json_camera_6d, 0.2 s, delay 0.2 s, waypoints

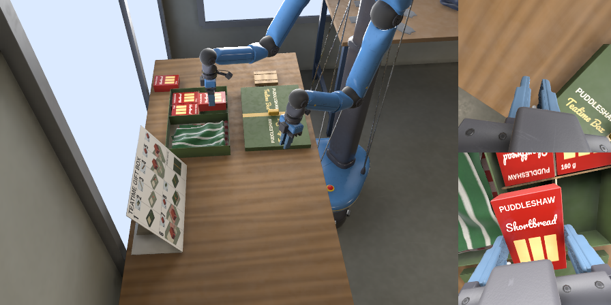R -81 -260 1945, 4 66 75, -4 -75 66, 82. L 229 -36 1700, -14 74 66, -52 -62 59, 16. Base. Camera 1397, -4 -66 -75
{"right": {"position": [-0.081, -0.260, 1.945], "rotation": [-0.998, 0.058, -0.002, -0.045, -0.747, 0.664], "gripper": 0.082}, "left": {"position": [0.229, -0.036, 1.700], "rotation": [-0.845, 0.261, -0.466, -0.516, -0.623, 0.588], "gripper": 0.016}, "base": [0.000, 0.000, 0.000]}

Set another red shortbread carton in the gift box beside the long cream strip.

{"right": {"position": [-0.077, -0.246, 1.960], "rotation": [-0.998, 0.057, -0.003, -0.045, -0.747, 0.664], "gripper": 0.072}, "left": {"position": [0.229, -0.035, 1.700], "rotation": [-0.843, 0.267, -0.466, -0.520, -0.622, 0.585], "gripper": 0.016}, "base": [0.000, 0.000, 0.000]}
